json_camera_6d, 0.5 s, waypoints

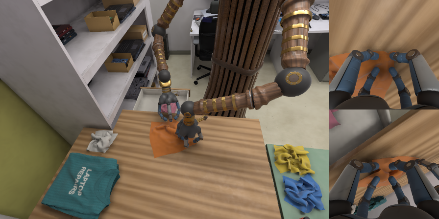R 40 57 1128, 15 96 24, 2 24 -97, 46, tips 0 -33 179, 32 0 179, 0 32 179, -32 0 178. L 149 184 1020, 11 66 74, 94 18 -29, 50, tips 0 35 179, 34 0 179, 0 -35 179, -35 0 179. Base. Camera 1699, -11 -66 -74
{"right": {"position": [0.040, 0.057, 1.128], "rotation": [0.989, -0.147, -0.019, 0.017, 0.240, -0.971], "gripper": 0.046, "thumb": [0.000, -0.033, 0.179], "index": [0.032, 0.000, 0.179], "middle": [0.000, 0.032, 0.179], "ring": [-0.032, 0.000, 0.178]}, "left": {"position": [0.149, 0.184, 1.020], "rotation": [0.325, -0.729, 0.602, 0.940, 0.175, -0.294], "gripper": 0.050, "thumb": [0.000, 0.035, 0.179], "index": [0.034, 0.000, 0.179], "middle": [0.000, -0.035, 0.179], "ring": [-0.035, 0.000, 0.179]}, "base": [0.000, 0.000, 0.000]}

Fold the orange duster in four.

{"right": {"position": [0.039, 0.057, 1.128], "rotation": [0.989, -0.147, -0.019, 0.017, 0.240, -0.971], "gripper": 0.046, "thumb": [0.000, -0.033, 0.179], "index": [0.032, 0.000, 0.179], "middle": [0.000, 0.032, 0.179], "ring": [-0.033, 0.000, 0.179]}, "left": {"position": [0.149, 0.190, 1.026], "rotation": [0.325, -0.730, 0.601, 0.939, 0.171, -0.300], "gripper": 0.050, "thumb": [0.000, 0.035, 0.179], "index": [0.034, 0.000, 0.179], "middle": [0.000, -0.034, 0.179], "ring": [-0.034, 0.000, 0.179]}, "base": [0.000, 0.000, 0.000]}
